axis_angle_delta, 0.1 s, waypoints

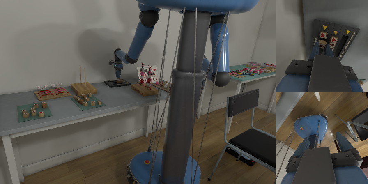R 220 -216 93, 0 0 -100, 0 -100 0, 94. L 599 401 62, -1 0 -100, -89 -46 1, 23. Base. Camera -1075 376 512, 94 -10 -34, -8 -99 6

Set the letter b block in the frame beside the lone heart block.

right position: 0.0 0.0 0.1; rotation: -0.71 0.70 0.10 0.1
left position: 0.0 0.0 -1.5; gripper: 1.8
base: 0.0 0.0 0.0
